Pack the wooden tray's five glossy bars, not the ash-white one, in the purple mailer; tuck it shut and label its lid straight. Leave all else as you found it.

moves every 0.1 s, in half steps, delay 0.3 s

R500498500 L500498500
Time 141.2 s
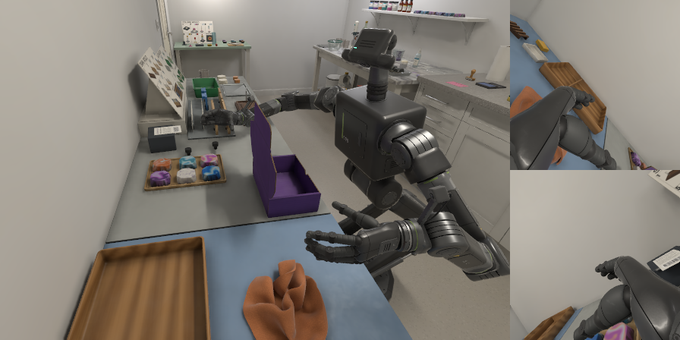C533 R463607509489502401409460509096t515488623i521606624m504606625r487607622l472604602e549616604 L535596357422507562562497578096t515512623i521394624m504394625r487393622l472396602e646641369

hold
Ri501500500r500489501l500498501
Ri502500500m501500500r500458494l502476507
Rm502500500r502437467l506446496
Rm502500500r503452448l507440467
Ri501500500l504464455
Rl501491467
Rl500501488
Rr500500495l501500495
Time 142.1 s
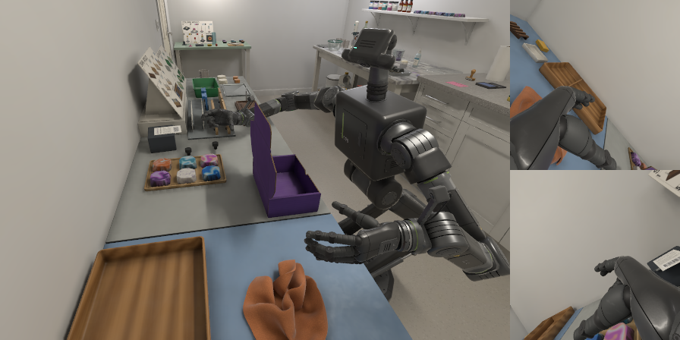C533 R463607509489502401409460509096t515488623i523606624m506606625r490540579l478540584e549616604 L535596357422507562562497578096t515512623i521394624m504394625r487393622l472396602e646641369

R502490500l501501496 L502492500e493502503
R504472501500500502500e504480499 L504474501500500502500e484498508
R503452503e505462497 L504454501e477486509
R501446502e505452497 L503446503e478472507
R500450500e503450497 L500450500e480468506
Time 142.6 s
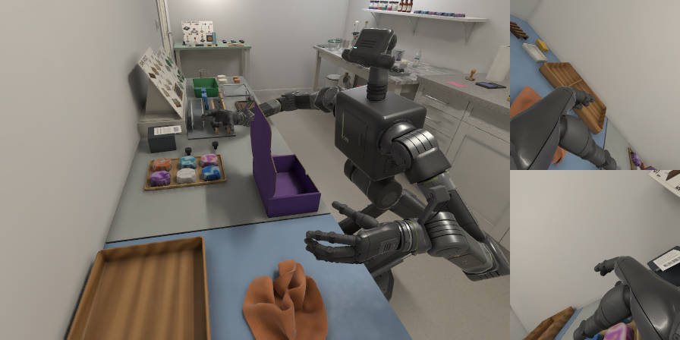C533 R464606509489502401409460509096t515488623i524605624m506606625r490540566l479539560e549614604 L535595357422507562562497578096t515512623i521394624m504394625r487393622l472396602e645641370

R498464500e503454495 L498462500500500498500e484470508
R496480499500500498500e501468494 L496478499e485482511
R496496499 L496494501e490496508
R498504500 Le495502503
hold
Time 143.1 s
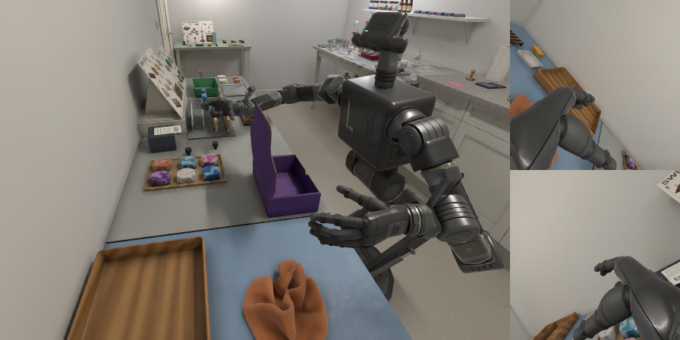C533 R464594509489501401409460509096t515488623i524605624m506606625r490540566l479539559e550603603 L535583357422506562562498578096t515512623i521394624m504394625r487393622l472396602e640634372

hold
hold
hold
R500496500498500500500
R498494501497500497500
R498492501492500492500
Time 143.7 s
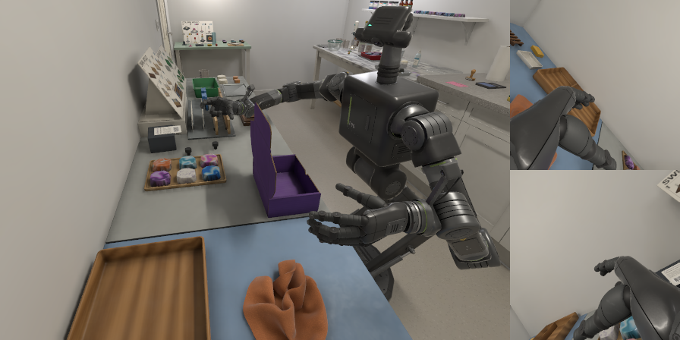C533 R464595509489502401409460509096t515488623i524605624m506606625r490540566l479539559e550603603 L535584357422506562562498578096t515512623i521394624m504394625r487393622l472396602e640634372

R495490503486498489500
R493486503481498483500
R490482506478498480500e494494499
R488480507473496477500e494492499
R486478509469496474500e492494498
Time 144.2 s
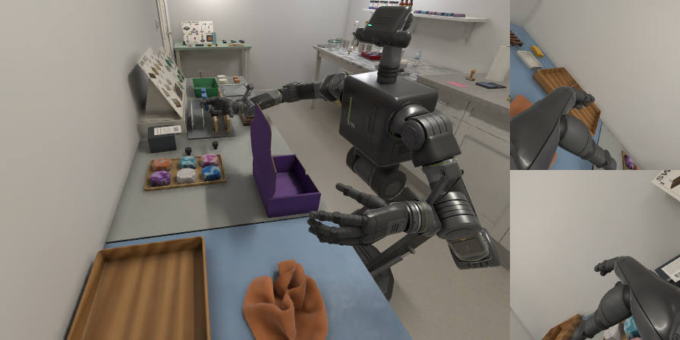C533 R462592509490492401405470512096t515488623i524605624m506606625r490540566l479539559e550604602 L535584357422506562562498578096t515512623i521394624m504394625r487393622l472396602e640634372

R481478510464496469500e493500496
R478476513461496466500e493500496
R476474515455494463500e493498494
R473476518452494460500e491496494
R471480520447494456500e491494496
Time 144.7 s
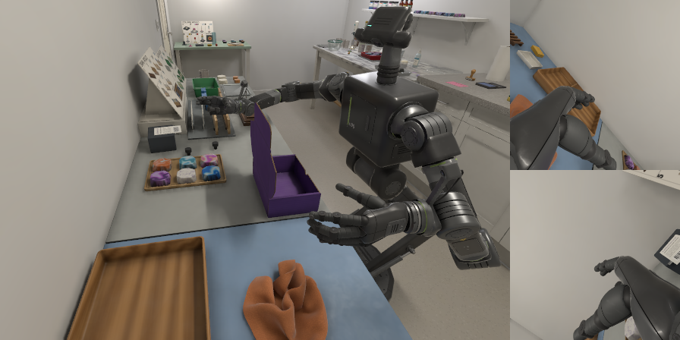C533 R459587512489469406401496513096t515488623i524605624m506606625r490540566l479539559e548603602 L535584357422506562562498578096t515512623i521394624m504394625r487393622l472396602e640634372

R468484521443494454500e491498496
R466486523442494451500e489498493
R463490524440492449500e489496493
R461494524436492448500e487494493
R461502524434492447500e487494493
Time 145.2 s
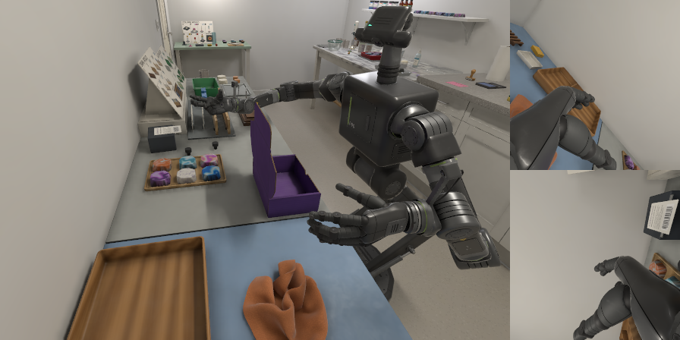C533 R451581517475437427407537500096t515488623i524605624m506606625r490540566l479539559e545602600 L535584357422506562562498578096t515512623i521394624m504394625r487393622l472396602e640634372

R461510524433494445500e487494493
R462516522431494445500e487492493
R463522516429494444500e487492493
R466526514427494444500e487490493
R471534510428494442500
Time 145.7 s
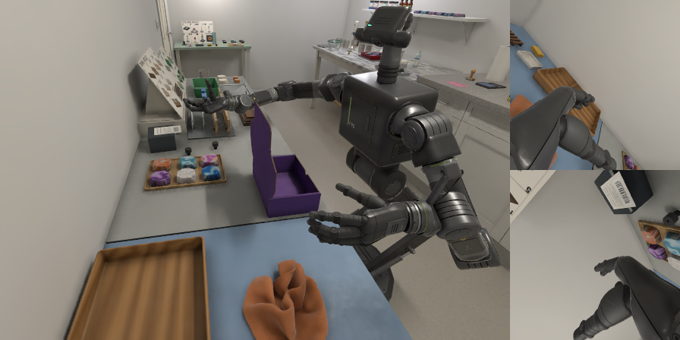C533 R439582525441425469437566460096t515488623i524605624m506606625r490540566l479539559e542601598 L535584357422506562562498578096t515512623i521394624m504394625r487393622l472396602e640634372

R476538505428496440500
R480540497429496442500
R483540492429498442500
R488542489429500442500
R493538488431504443500
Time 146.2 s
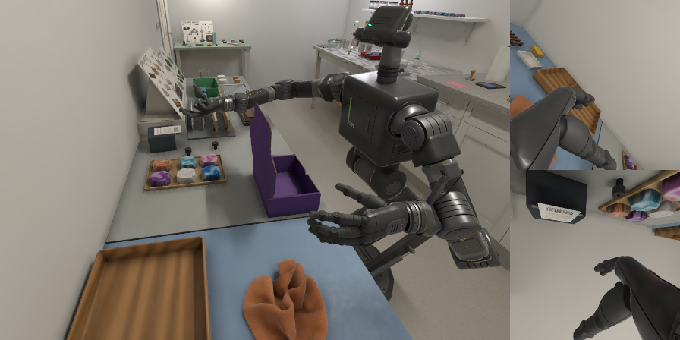C533 R431591528413451502467555423096t515488623i524605624m506606625r490540566l479539559e539598596 L535583357422506562562498578096t515512623i521394624m504394625r487393622l472396602e640634372

R493538486435506444500
R494534484439510446500
R495530485443514447500
R497528485449518447500
R500524484455520446500
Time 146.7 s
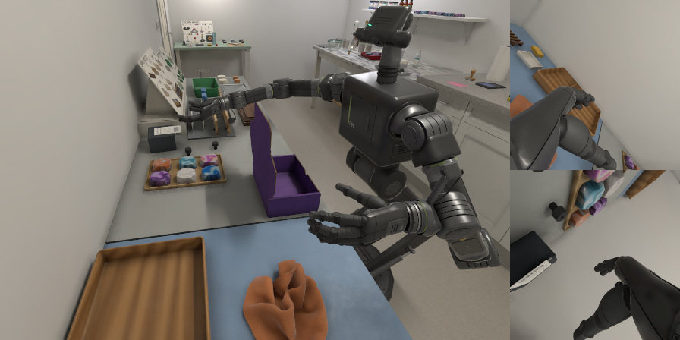C533 R428603525402504520481515403096t515488623i524605624m506606625r490540566l479539559e535596593 L535584357422506562562498578096t515512623i521394624m504394625r487393622l472396602e640634372

R502520482461520448500e473478475
R507518481467520449500e473476475
R513514480472520452500e473480473
R518510477476518453500e475482474
R522504476482516457500e477480474
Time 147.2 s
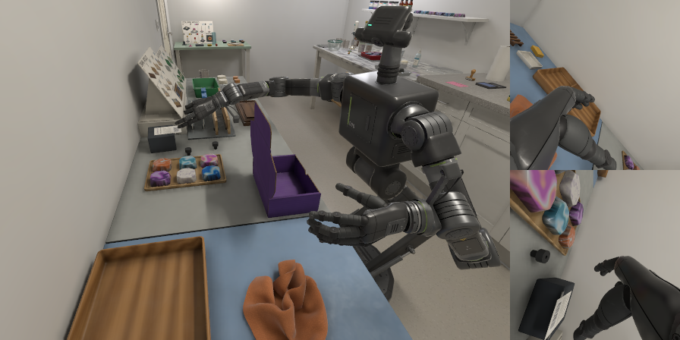C533 R429611521420554524465491407096t515488623i524605624m506606625r490540566l479539559e529592587 L535584357422506562562498578096t515512623i521394624m504394625r487393622l472396602e640634372

R526502475485512459500e479480475
R528498478488510462500e483484477
R527496480491508467500e484484480
R525494483494506474500e486484482
R522494487495504478500
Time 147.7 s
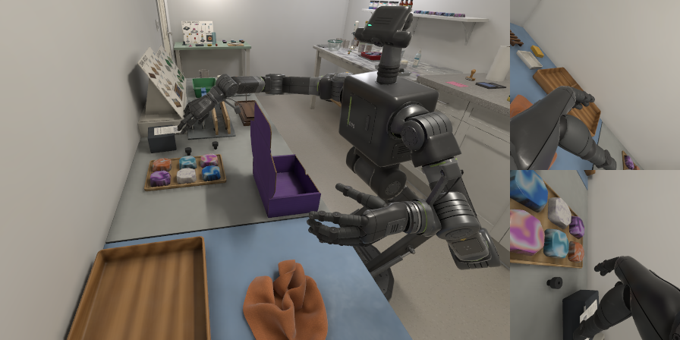C533 R436614515448583522450492413096t515488623i524605624m506606625r490540566l479539559e524587581 L535583357422506562562498578096t515512623i521394624m504394625r487393622l472396602e640634372

R516494492497504485500
R512496495498502489500
hold
R502498500
hold
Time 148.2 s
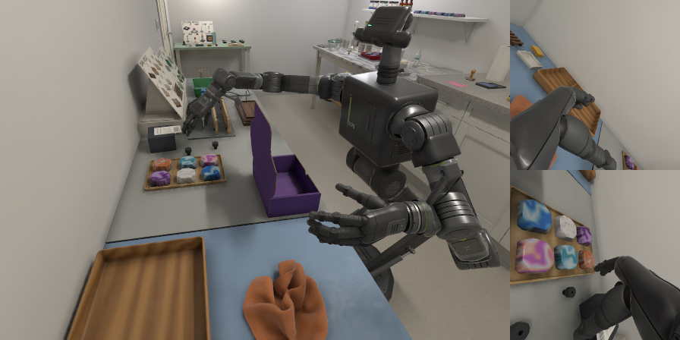C533 R441614511464591521446498416096t515488623i524605624m506606625r490540566l479539559e521585578 L535584357422506562562498578096t515512623i521394624m504394625r487393622l472396602e640634372

hold
hold
hold
R501496502
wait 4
B498496506
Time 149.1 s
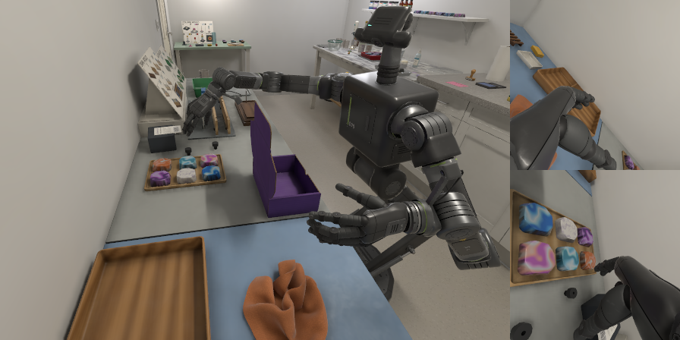C533 R441614511465591521446498416096t515488623i524605624m506606625r490540566l479539559e521585578 L535584357422506562562498578096t515512623i521394624m504394625r487393622l472396602e640634372

B494488516
B490480527
B487471538
B484463548
B481457557
B479452564
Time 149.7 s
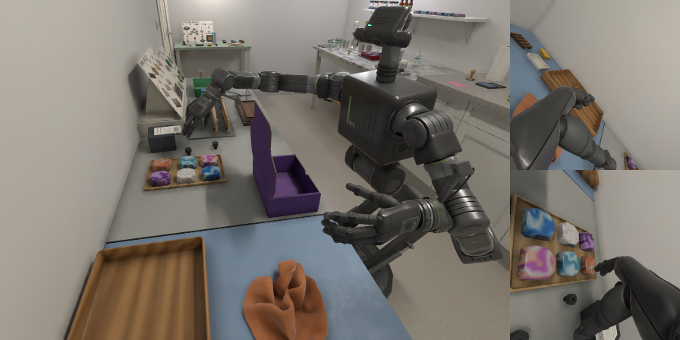C533 R441613507463591518453499412096t515488623i524605624m506606625r490540566l479539559e516585580 L546584359417506556556498583096t515512623i521394624m504394625r487393622l472396602e649634383

B477447570
B476442576
B475441578
B475440579
B475439579
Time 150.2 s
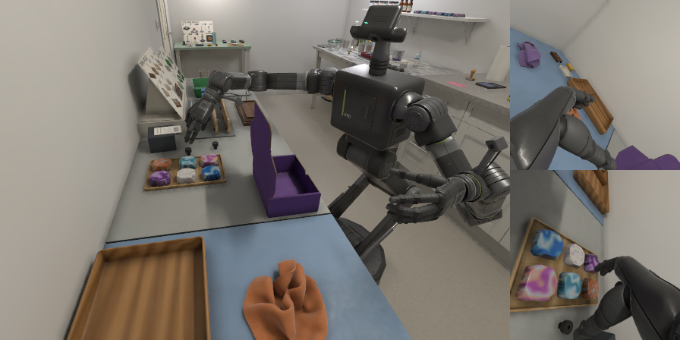C533 R444613492460591509476499403096t515488623i524605624m506606625r490540566l479539559e499585581 L582584375406506534534498594096t515512623i521394624m504394625r487393622l472396602e676634423

B476442577
B477444574
B478448568
B480454560
B482460553
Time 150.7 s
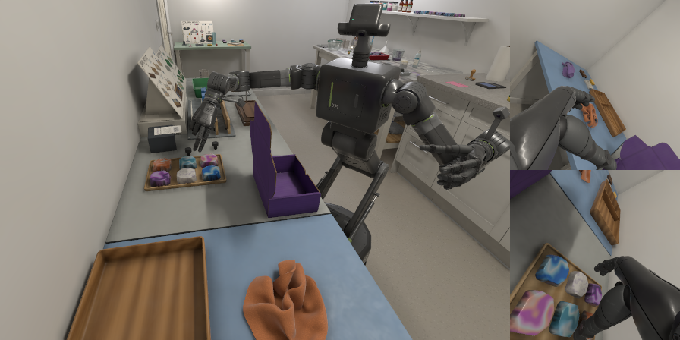C533 R451613477459591497505498400096t515488623i524605624m506606625r490540566l479539559e478585578 L617583405400506506506498600096t515512623i521394624m504394625r487393622l472396602e694634477

B485468543
B489476534
B493484522
B496492511
hold
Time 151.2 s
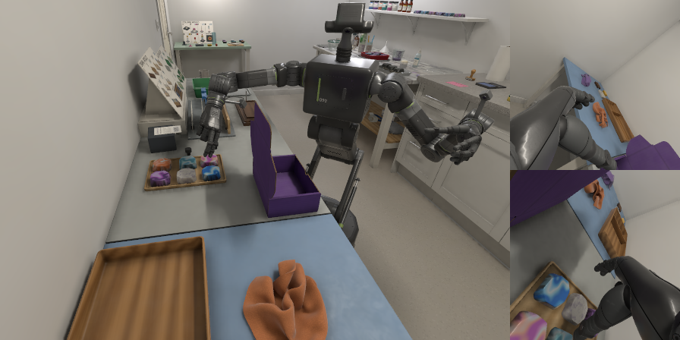C533 R458613470461591489523498403096t515488623i524605624m506606625r490540566l479539559e466585573 L634583429401507487487498599096t515512623i521394624m504394625r487393622l472396602e696634514

hold
hold
hold
hold
R499514504t500504501i500493501m500496500
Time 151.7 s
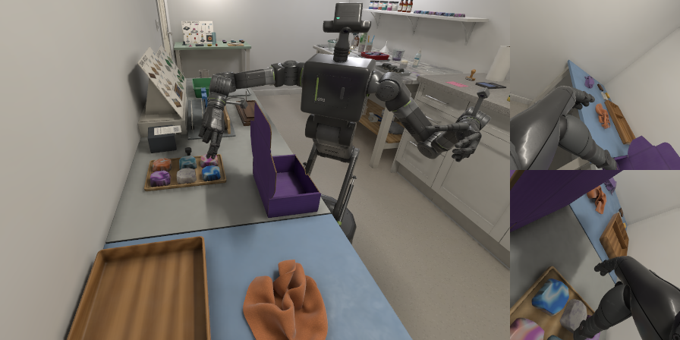C533 R459614468461591489525499403096t515488623i524605624m506606625r490540566l479539559e465585572 L636584430401506485485498599096t515512623i521394624m504394625r487393622l472396602e696634517

R501534504t500509501i500492501m500491500
R503556507t500508501i500493500m500488500
R503570507t500506500i500495500m500495500
R503572505t500505500i500496500m500495500
R501566504t500511501i500495501m500495500r500501499
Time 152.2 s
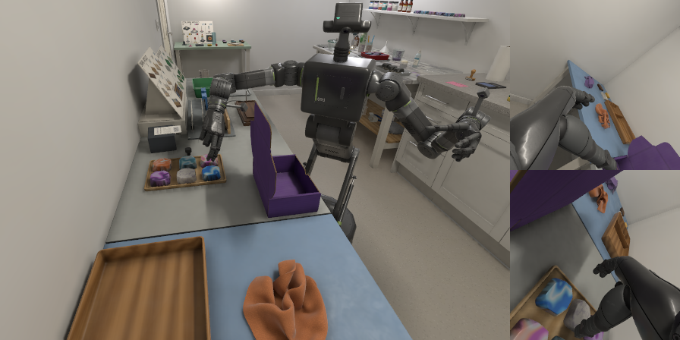C533 R459620469461591489525499403086t515496624i524597625m506597625r490540566l479539559e465587573 L636584431401506485485498599096t515512623i521394624m504394625r487393622l472396602e696634517

R500550502t500502500i500499500m500498500r500501500
R500540502
R500526500
R500516502
R500506502
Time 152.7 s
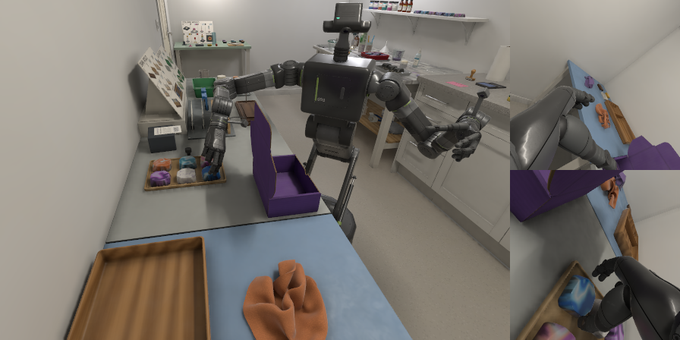C533 R459636469461591489525499403076t515502624i524593625m506593625r490541566l479539559e466594575 L635584431401506485485498599096t515512623i521394624m504394625r487393622l472396602e696634517

R501502502
hold
hold
hold
R500502500500502498500t500506500i500494500m500494500
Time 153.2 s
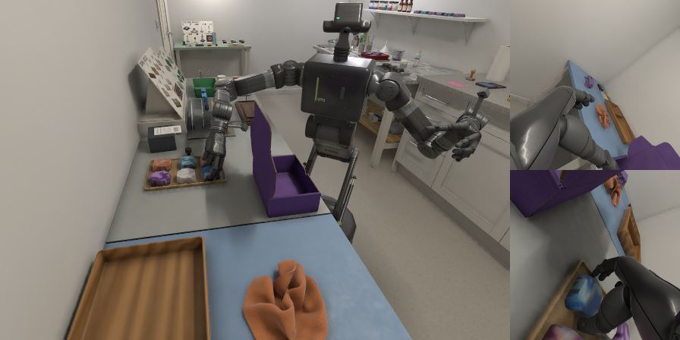C533 R459637469461591488525498403077t515501624i524593625m506593625r490541566l479539559e466595575 L636584431401506485485498599096t515512623i521394624m504394625r487393622l472396602e696634517

R500504500t500512500i500489500m500489500
R500506500t500512500i500488500m500488500
R500504500t500501500i500493500
R500506500t500507500i500498500m500498499r500500499
R500506502t501517499i499496500m500496499r500500497l500500498
Rt502524498i499494500m500494499
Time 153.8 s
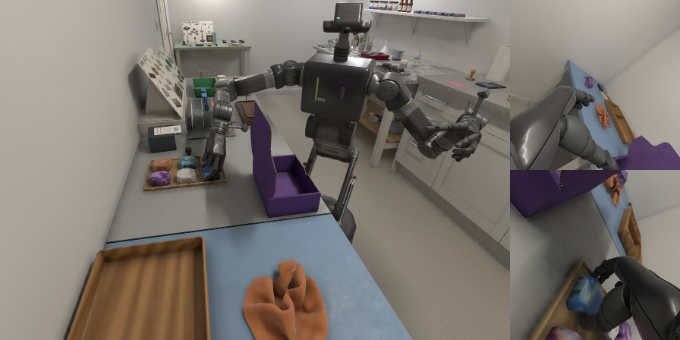C533 R460638469461592489524498403062t515507624i524584625m506584626r490541566l479539559e466595575 L636584431401506485485498599096t515512623i521394624m504394625r487393622l472396602e696634517

R500500502t503522498i499493500m500493499r500500497l501500497
R500490502t503522497i500489499m500489498r500500497
R500474502t503522498l501500498
R500448508r500500497l500500498e494476509
R506430520l500500498e490466514
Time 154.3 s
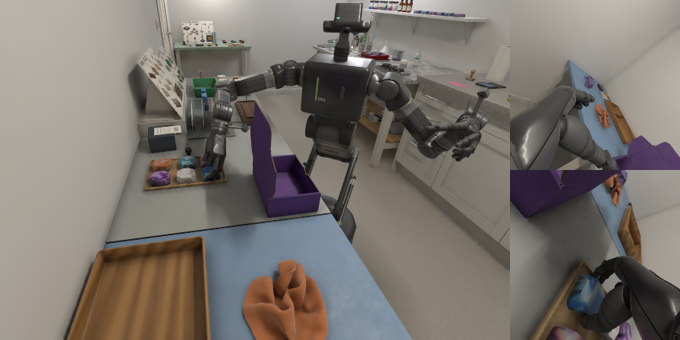C533 R460638469461592489524499403060t515509624i523585625m506585625r490540562l479539556e466595575 L636584431401506485485498599096t515512623i521394624m504394625r487393622l472396602e696634517

R517428541500502500500t500522497r499500497l500500498
R527438566
R536456589500504498500r500501498l500501498
R542472607500504498500
R551484613500504498500
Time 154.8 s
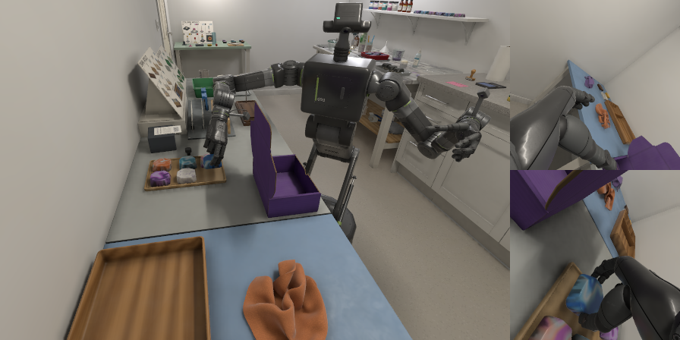C533 R463624476461592489523499403060t515509624i524584625m506584625r490540558l479540553e464589581 L636584430401506486485498599096t515512623i521394624m504394625r487393622l472396602e696634517

R559486608500504498500t501522498r499501499l500501499
R573486591500504498500
R588486570e501484537
R604486545502502499500r500502499l500501500
R613486525
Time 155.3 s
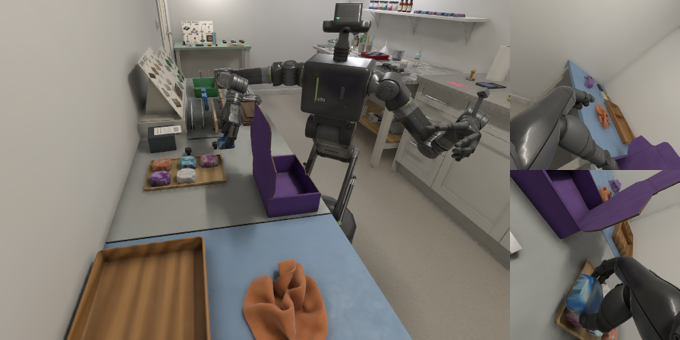C533 R476619501462592490520498402060t515509624i524584625m506584625r490542556l478541551e462586602 L635583431401506486485498599096t515512623i521394624m504394625r487393622l472396602e696634517

R615486503
R605488484
R583492454
R563494426
R542496399e526502381
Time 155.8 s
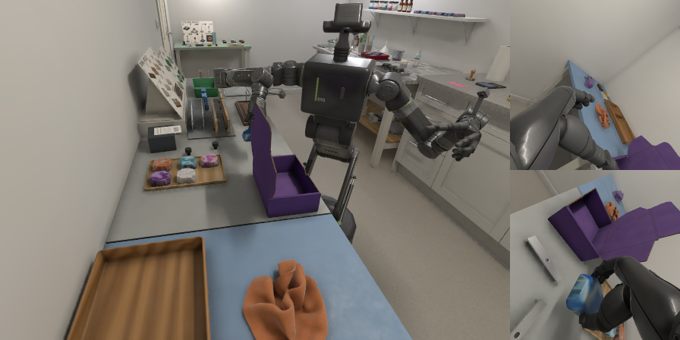C533 R502616507462592491519498402060t515509624i524584625m506584625r490543556l478542551e462586591 L636583431401506485485498599096t515512623i521394624m504394625r487393622l472396602e696634517

R529498386e535498389
R521498378e539498398
R521500376
R520498373498500501500
R520498373
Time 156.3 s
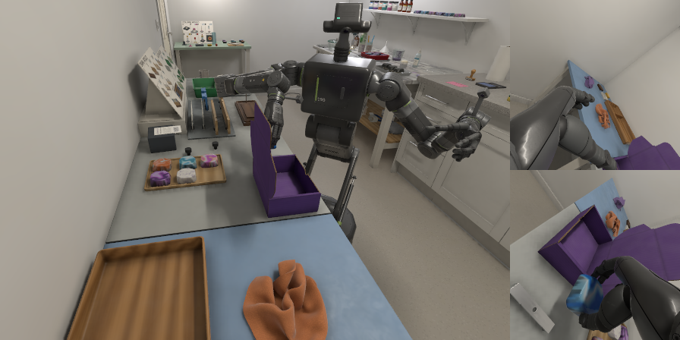C533 R513616483462592492519499402060t515509625i524584625m506584625r490543556l478542551e469586562 L636584430401506485485498599096t515512623i521394624m504394625r487393622l472396602e696634517

R519498375
R519500377
R518498389
R515498403496498501500e561486443
R510496431
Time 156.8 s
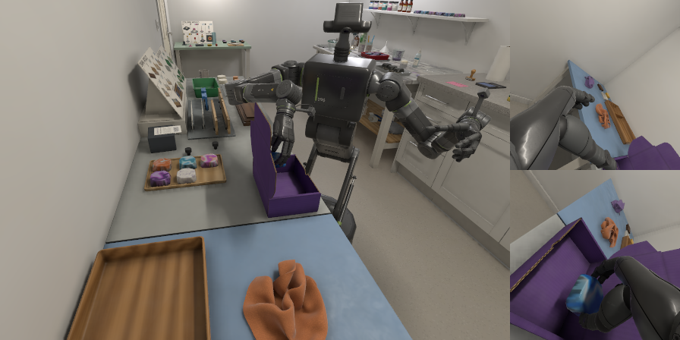C533 R520616448461592493519500402060t515509625i524584625m506584625r490543556l478542551e485586539 L636584430401506485485498599096t515512623i521394624m504394625r487393622l472396602e696634517

R504496456
hold
R497496495
hold
hold
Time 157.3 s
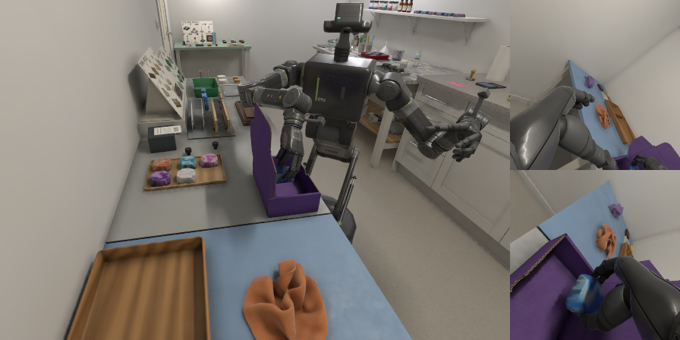C533 R522616435461592491519499402060t515509625i524584625m506584625r490543556l478542551e496584529 L636584430401506485485498599096t515512623i521394624m504394625r487393622l472396602e696634517

hold
R496510501
R492524500
R486546499500500502500
R482560496
R482570496t502522498m500490499
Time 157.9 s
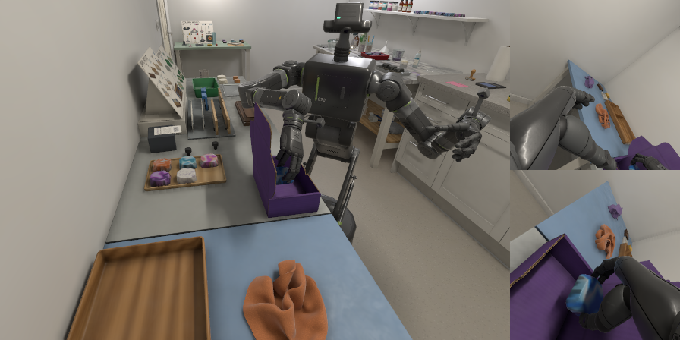C533 R521619434461592491519498402060t515509625i524584625m506584625r490543556l478542551e495585530 L636584430401506485485498599096t515512623i521394624m504394625r487393622l472396602e696634517

R484568498
R488560499
R492548500
R496532501
R500516502
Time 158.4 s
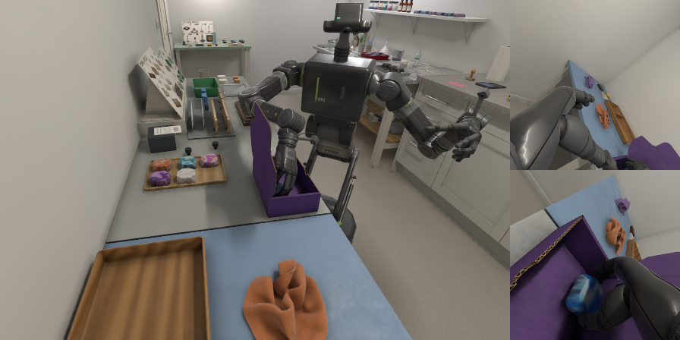C533 R517636433460591491519498402060t516509625i524584625m506584625r490543556l478542551e495594531 L636584430401506485485498599096t515512623i521394624m504394625r487393622l472396602e696634517

hold
R499504504
hold
hold
Rt501511499i499495500m500495499
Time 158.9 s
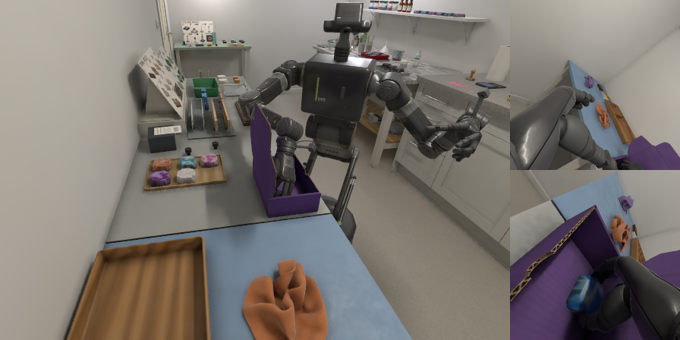C533 R517639433460591490519498402060t515509625i524584625m506585625r490543556l478542551e496596531 L636584431401506485485498599096t515512623i521394624m504394625r487393622l472396602e696634517

R499500504t501500500i500500501m500499500
R499490504t500499500i500501500m500501500
R501474504t500499500i500501500m500501500e497480497
R505448503t500498500i500502499m500502500
R510426509t500498500i500503500m500503500
R514418528t500494500i500507500m500507500r500499502l500500502
R513422550i500505500r500498506l501498505
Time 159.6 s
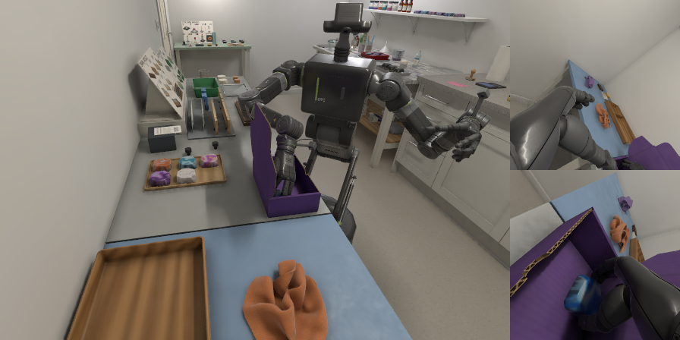C533 R518632433460591490519498402065t515506624i524587625m506587625r490543556l478542551e495593531 L636584430401506485485498599096t515512623i521394624m504394625r487393622l472396602e696634517

R505442581m500503500r500498504l501496505
R495464608r500497504l501498504
R484484628r500498504l500500503e427498575
R478494637l500500503e428500586
R474498642502500499500e432502595
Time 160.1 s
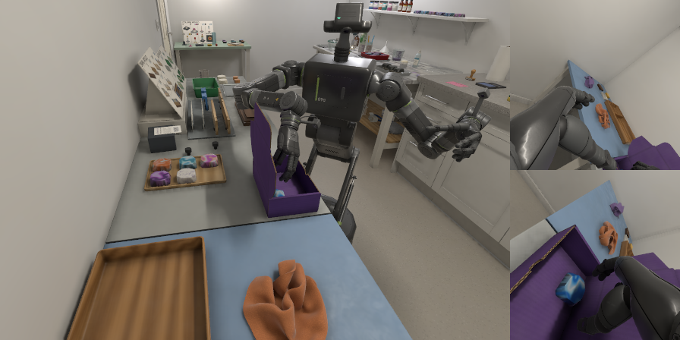C533 R519618450460591490520497402076t515501624i524592625m507593625r490540562l479539557e486587538 L636584430401506486485498599096t515512623i521394624m504394625r487393622l472396602e696634517

R474500642r500501502e440504599
R474500642e444500604
R474500642502502499500
R470500635
R462502625
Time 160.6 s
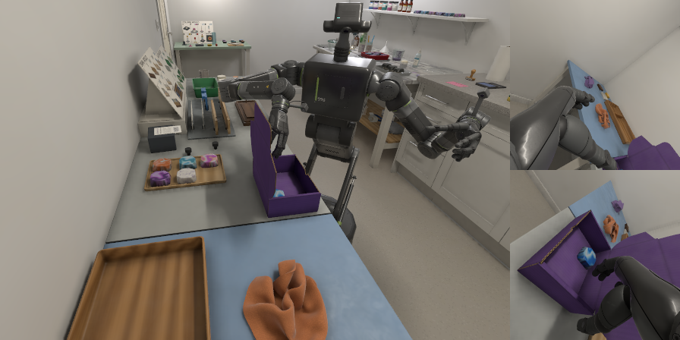C533 R514618481461591489520497402077t515501624i524592625m507593625r490540565l478539559e470588561 L636584431401506486485498599096t515512623i521394624m504394625r487393622l472396602e696635517

R442504597502500499500
R419508565
R390512529502500499500
R372514502
R365516480
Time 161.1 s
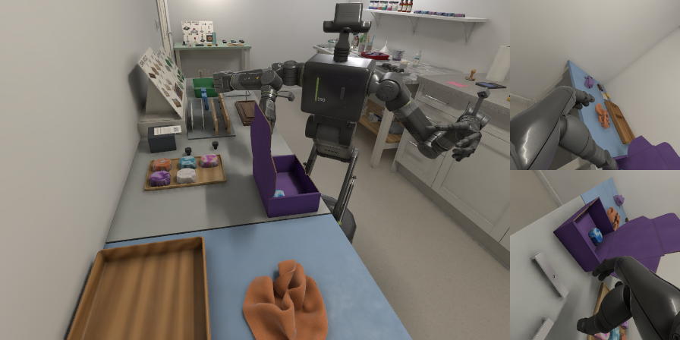C533 R502618507461592490520497402077t515501624i524592625m507593625r490540566l478539559e462587592 L636583431401506486485498599096t515512623i521394624m504394625r487393622l472396602e696634517

R369520465e502494525
R379526449500502502500
R389530439
R411534442500502502500
R431534453
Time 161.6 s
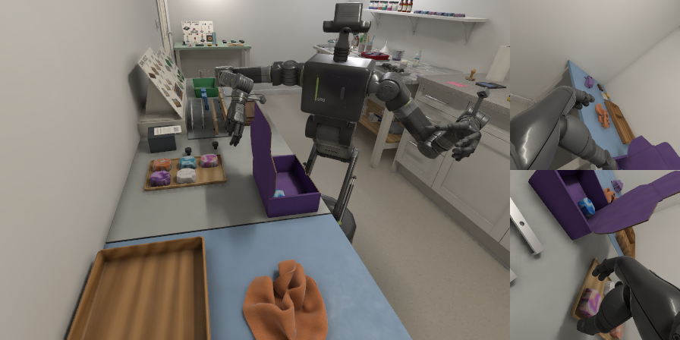C533 R471623502461592491519498402077t515501624i524592625m507593625r490540566l478539559e462585604 L636583431401506485485498599096t515512623i521394624m504394625r487393622l472396602e696634517

R457528471
R478520487
R493510496
R500504500500500502500
hold
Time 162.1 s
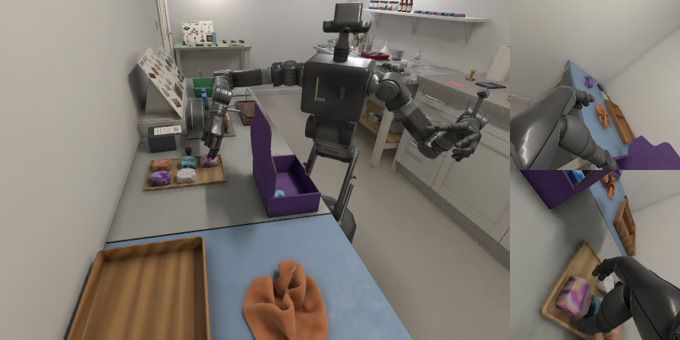C533 R455630492461592492518499402077t515501624i524592625m507593625r490540566l478539559e462589597 L635584431401507485485498599096t515512623i521394624m504394625r487393622l472396602e696634517

hold
hold
hold
R500498500
R500498498
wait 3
